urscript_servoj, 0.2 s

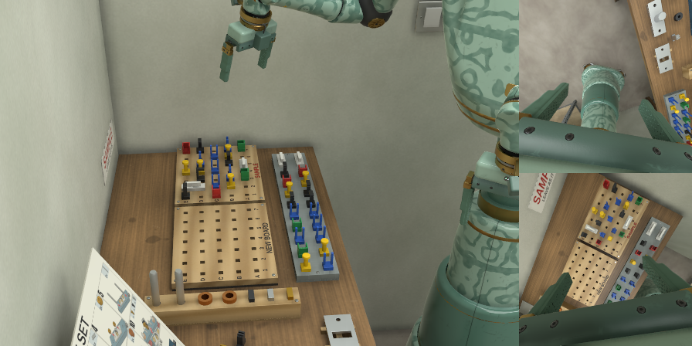R joints -31 25 56 115 75 -131 116, 110 -614 1184, -5 -26 -96, -97 25 -2, 110. L joints 15 -3 -36 98 66 -146 96, 345 43 1126, 0 0 -100, 0 -100 0, 110. Torso joints 667. Base. Camera 1315 165 1774, -73 -45 -52, -52 85 0
servoj([-0.5414, 0.4409, 0.9757, 2.0091, 1.3121, -2.2816, 2.0192]) # right
rq_move(0) # right
servoj([0.2605, -0.0476, -0.6199, 1.7155, 1.1432, -2.5496, 1.6807]) # left
rq_move(0) # left
set_torso([0.667])
set_base([0.000, 0.000, 0.0000])

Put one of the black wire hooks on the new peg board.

servoj([-0.6057, 0.4237, 1.0796, 2.0292, 1.3025, -2.3246, 2.0758]) # right
servoj([0.2612, -0.0473, -0.6204, 1.7143, 1.1421, -2.5474, 1.6797]) # left
